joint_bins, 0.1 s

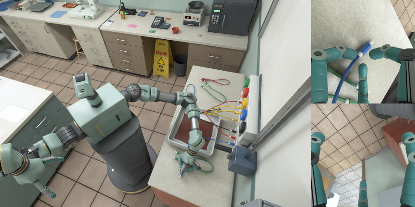R joints 166 69 -109 122 -108 161 116, 218 -345 440, 0 0 -100, 57 82 0, 142, tips 0 -82 147, 71 41 147, -71 41 147. L joints 61 51 -75 96 112 -65 155, 514 184 23, 12 -56 -82, 18 -80 57, 26, tips 0 21 133, 18 -11 133, -18 -11 132. Torso joints 430. Base. Camera 679 -77 1132, -50 35 -79, 66 75 -8

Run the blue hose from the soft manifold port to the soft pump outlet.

128 128 128 128 128 128 128 255 128 128 128 128 128 128 128 128 128 127 128 128 127 127 129 127 47 128 128 128 128 128 128 128 128 128 128 128 128 128
